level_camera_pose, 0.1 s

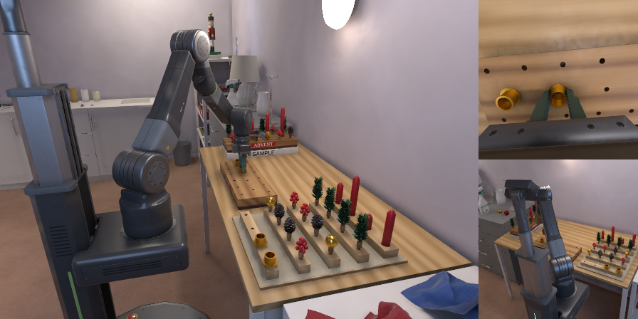R 9 484 1209, 0 100 0, 23 0 -97, 29. Base. Camera 550, 0 35 94, 100 1 0
R502621552500600500523500403029 B500500500

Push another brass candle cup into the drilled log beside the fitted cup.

R502622552500600500523500403042
